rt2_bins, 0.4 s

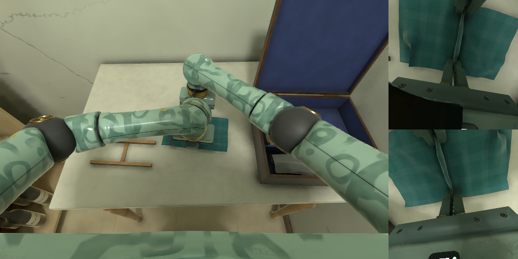R 530 -10 14, -6 1 -100, 11 99 0, 4. L 428 -1 16, 23 -3 -97, -12 -99 0, 6. Base. Head 0 58. Camera 132 0 567, 53 0 -85, 0 -100 0

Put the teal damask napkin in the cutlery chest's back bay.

0 128 128 133 128 127 128 253 127 129 132 128 128 128 249 128 128 128 128 128
